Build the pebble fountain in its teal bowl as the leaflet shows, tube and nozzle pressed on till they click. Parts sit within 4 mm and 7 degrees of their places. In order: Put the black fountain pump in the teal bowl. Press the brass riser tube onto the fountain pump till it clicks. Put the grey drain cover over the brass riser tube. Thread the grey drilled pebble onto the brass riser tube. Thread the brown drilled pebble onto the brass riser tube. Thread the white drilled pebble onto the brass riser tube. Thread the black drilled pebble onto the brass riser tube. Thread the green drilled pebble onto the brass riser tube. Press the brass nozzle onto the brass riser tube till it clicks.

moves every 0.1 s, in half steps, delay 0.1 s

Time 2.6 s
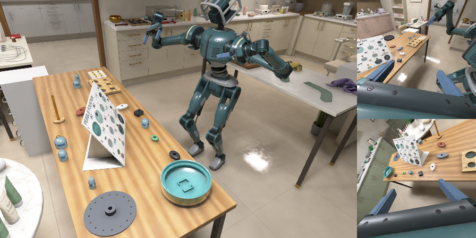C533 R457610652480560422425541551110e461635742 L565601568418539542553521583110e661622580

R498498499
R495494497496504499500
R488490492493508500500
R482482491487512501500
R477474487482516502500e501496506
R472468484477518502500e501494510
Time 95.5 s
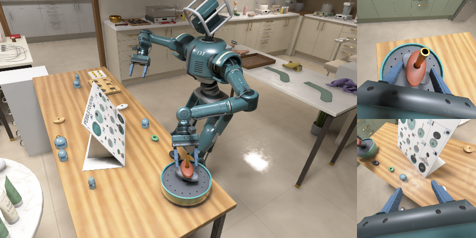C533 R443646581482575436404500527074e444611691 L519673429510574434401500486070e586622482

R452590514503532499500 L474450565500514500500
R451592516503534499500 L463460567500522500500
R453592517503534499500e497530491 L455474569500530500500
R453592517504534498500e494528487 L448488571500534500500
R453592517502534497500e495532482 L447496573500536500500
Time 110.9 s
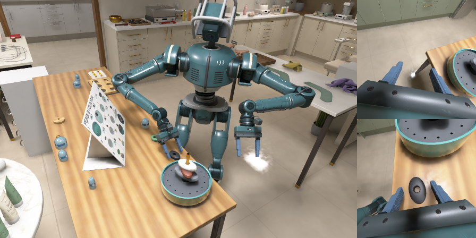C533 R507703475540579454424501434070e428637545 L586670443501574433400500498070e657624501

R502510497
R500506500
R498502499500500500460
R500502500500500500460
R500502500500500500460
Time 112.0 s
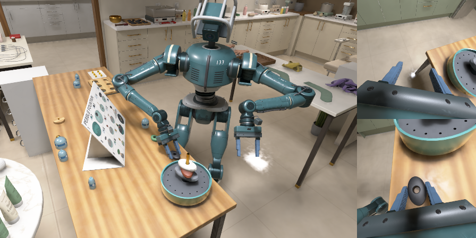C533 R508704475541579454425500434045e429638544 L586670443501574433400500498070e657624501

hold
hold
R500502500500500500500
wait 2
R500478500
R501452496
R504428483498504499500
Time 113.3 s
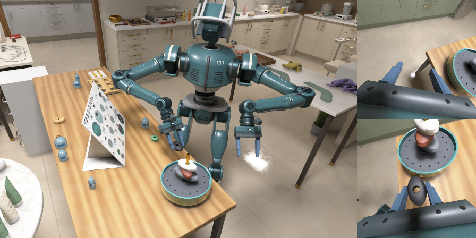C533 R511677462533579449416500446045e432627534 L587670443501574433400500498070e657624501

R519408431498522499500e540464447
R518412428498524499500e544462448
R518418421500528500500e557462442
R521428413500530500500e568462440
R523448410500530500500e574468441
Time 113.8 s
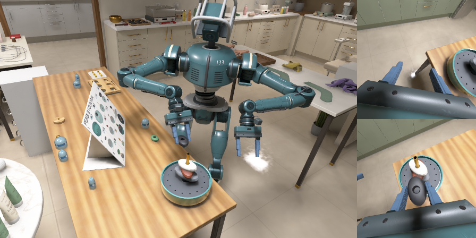C533 R515657444522579443406500465045e442620523 L586670443501574433400500498070e657624501

R522468412498530499500e576478450
R518490428498526499500
R511502450497518501500
R504506476
R500504493500502500500
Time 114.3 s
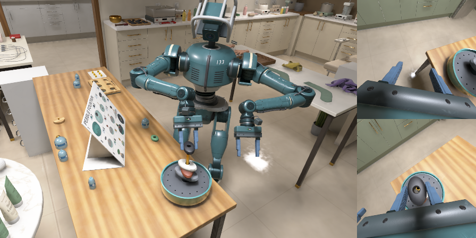C533 R520652426509579439401500486045e461615511 L587670443501574433400500498070e657624501

hold
hold
R498508496
R497518493
R497522493
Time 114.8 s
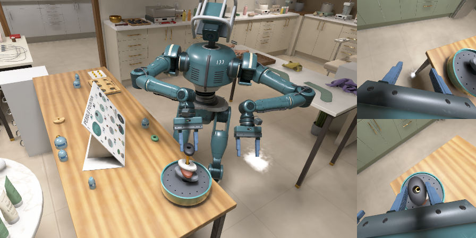C533 R520654425509579440401500486045e461616510 L586670443501574433400500498070e657624501

R499522497
R500530500500502500500
R500542500
R500544500
R500542500
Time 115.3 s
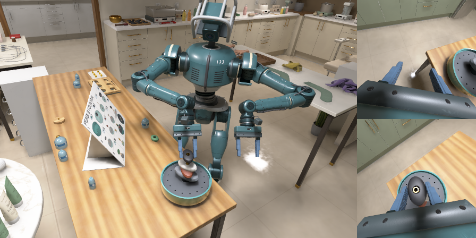C533 R519663424508579440401500487045e461620510 L586670443501574433400500498070e657624501

R500532500
R500522500
R500512500
R500504500500500500517
hold
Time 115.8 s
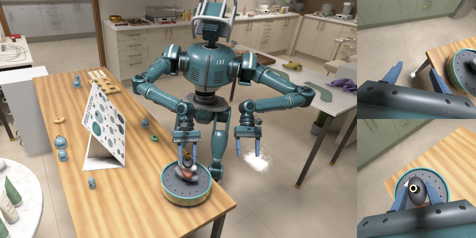C533 R519668424508579439401500487045e462623511 L587670443501574433400500498070e657624501

hold
hold
hold
hold
R498482518
R494464539
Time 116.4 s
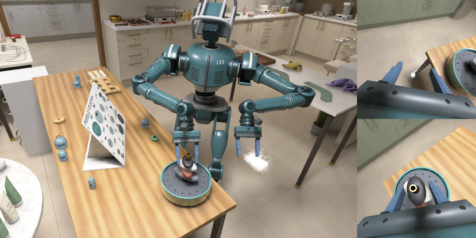C533 R519668425508579440401500487062e461622511 L586670443501574433400500498070e657624501

R484450554
R472446561500500500508
R451442561498500499500
R433442559497500501500
R419444554497502501500e424470560 Le498500499
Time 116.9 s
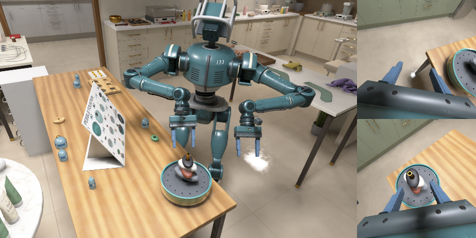C533 R513656438509579439401500487070e449617517 L587670443501574433400500498070e657624501

R414444554497502501500
R412444554496502499500
R412444554
R412444554497502501500
R414444554497502501500
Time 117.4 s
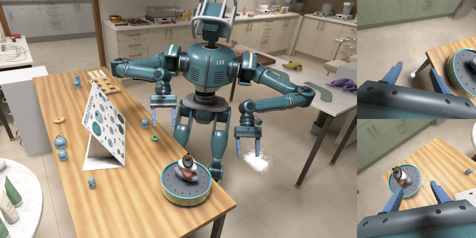C533 R491641452508576436401500488070e431612535 L586670443501574433400500498070e657624501

R417446553497502501500
R423452548497500501500
R440462537498500499500
R460476524
R481488511500502500500
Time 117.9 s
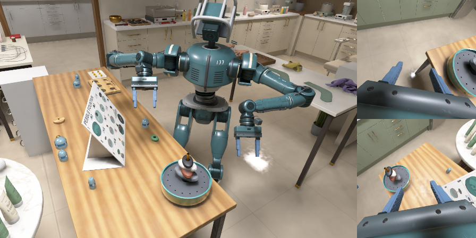C533 R471628465507574433401500489070e420610555 L586670443501574433400500498070e657624501

hold
hold
hold
B499498500
B498493499
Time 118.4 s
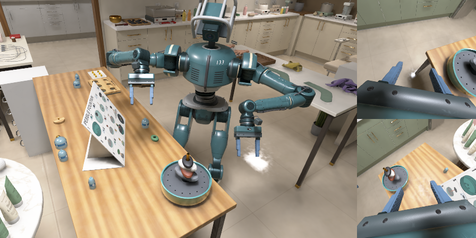C533 R469626466507574433401500490070e419610558 L586670443501574433400500498070e657624501

B496486499
B495478499
R497500501 B493472499
B492468499
B492466499
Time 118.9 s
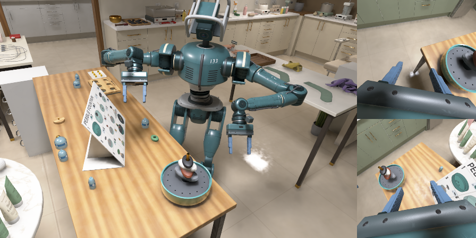C533 R459626471506574433400500490070e412610562 L577670447501574433400500499070e649624505

B492467499
B492470498
B493474498
B495479499
B497486500
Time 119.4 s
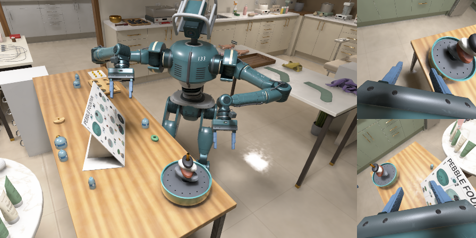C533 R442626479506574433400500491070e394610571 L560670455501574433400501499070e631624513

hold
hold
hold
hold
hold
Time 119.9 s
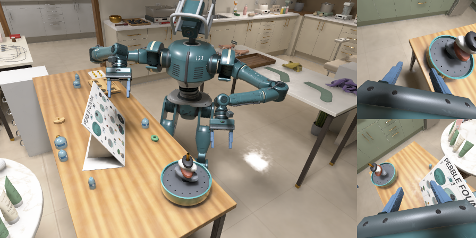C533 R441626480506574433400500491070e393610571 L559670455501574433400500499070e630624513

hold
hold
L480506513500506500512
L454514530500514500500
L429522547503524499500
L414526558503530499500
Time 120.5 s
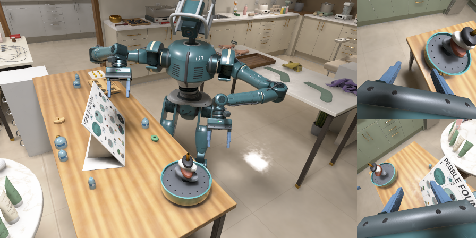C533 R441626480506574433400500491070e393610571 L554672458498574433400500504081e628625512

L405528564503532499500e455520470
L401530567503532499500e450518467
L401528567502534501500e443520470
L404530566504534501500e438526474
L406530567504532501500e433526475
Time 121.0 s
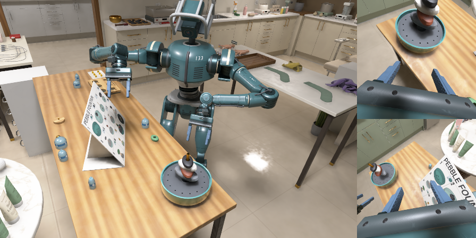C533 R441626480506574433400500491070e393610571 L527680476478576439406501535082e613632503

L404528566503532499500e427526476
L404528566503532499500e425526479
L406530567503532499500e422526484
L406528567503532499500e421524489
L406528567503532499500e418524494
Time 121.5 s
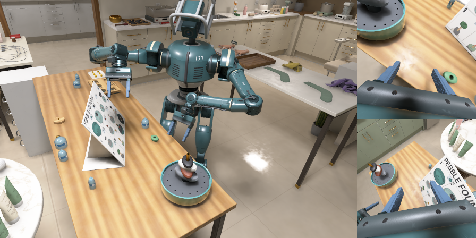C533 R441626480506574433400500491070e393610571 L502688494462578450420500561082e592639498

L409528565501532498500e420520498
L417526560501530498500e427518502
L436518546502522501500e445512504
L459512530502514501500
L481506514500508500500
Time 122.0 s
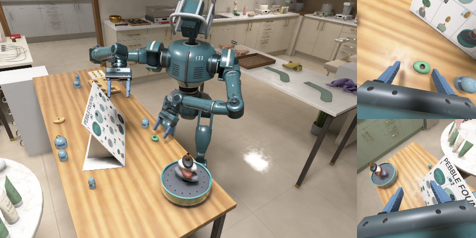C533 R441626480506574433400500491070e393610571 L481694508452579461437500578082e575643498

L494502506
hold
hold
L493508496
L488518492
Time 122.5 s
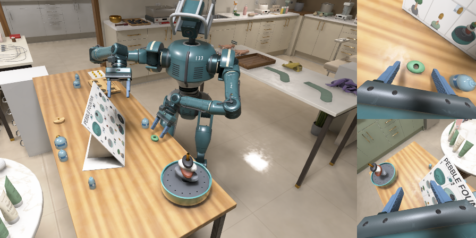C533 R441626480506574433400500491070e393610571 L480694510451579463439500580082e574643499

L485530490500502500500
L487534491
L490532493
L495522497
L498512499
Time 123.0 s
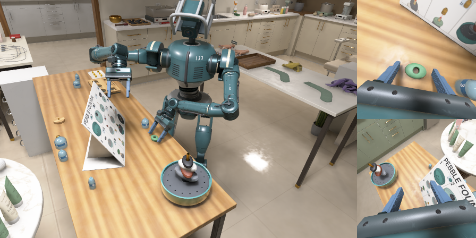C533 R441626480506574433400500491070e393610571 L477701507451579463440500580082e572646500

hold
hold
L500500500500500500460
L500500500500500500460
L500500500500500500460
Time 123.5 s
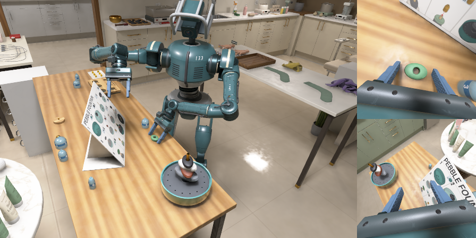C533 R441626480506574433400500491070e393610571 L476703507451579463440500580073e572647500

L500500500500500500460
L500500500500500500460
L500500500500500500490
L500500500500500500490
L500500500500500500490
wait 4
L500476500
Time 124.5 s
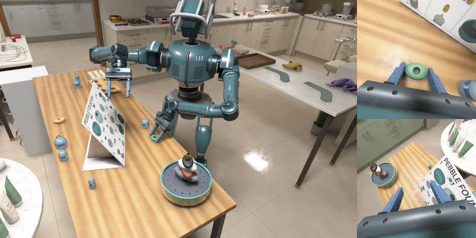C533 R441626480506574433400500491070e393610571 L476703507451579463440500580057e572647500

L503454495
L509438482500498500500e511460483
L519434464500494500500e522454481
L528434442500492500500e538452482
L537436426500490500500e550454485
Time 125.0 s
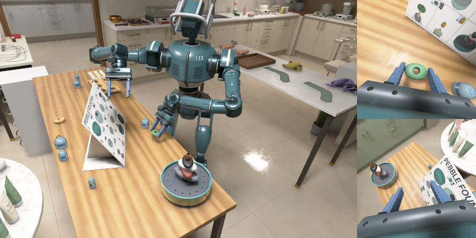C533 R441626480506574433400500491070e393610571 L479690502452579462438500579057e575640497

L543438416500490500500e555452489
L543440416500490500500e555456493
L542440415500488500500e548456496
L542440415500488500500e544456498
L544440414500490500500
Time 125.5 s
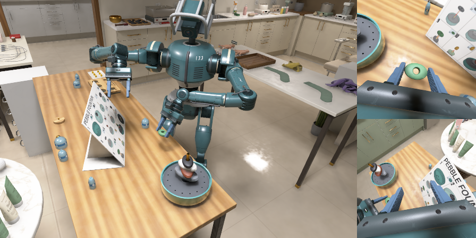C533 R441626480506574433400500491070e393610571 L491672478456579457430500571057e590626495

L544442414500490500500
L545444413500488500500
L547450411498488499500
L549454408498488499500
L547458406500488500500
